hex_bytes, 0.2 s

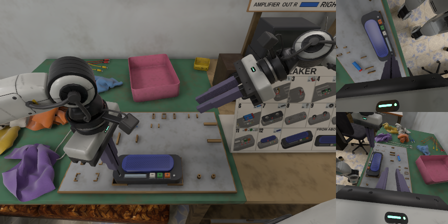R 96 312 344, -77 63 5, 4 -4 100, 26. L -144 401 208, 0 100 0, -19 0 -98, 2. Base. Head -19 45. Camera 525, 0 71 71, 100 0 0

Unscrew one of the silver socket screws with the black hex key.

800800800800800800CC07FD7F4800801806D48FFF800800800800800
